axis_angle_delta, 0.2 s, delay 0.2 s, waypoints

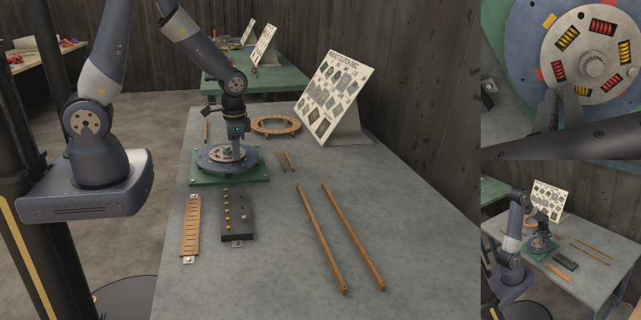R 431 77 58, 1 0 -100, 0 100 0, 10. Base. Camera 386 -814 498, 6 89 -46, 100 -8 -3

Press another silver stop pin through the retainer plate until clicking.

position: 0.0 0.0 0.0; rotation: 0.30 0.53 -0.80 0.8; gripper: 0.0
base: 0.0 0.0 0.0
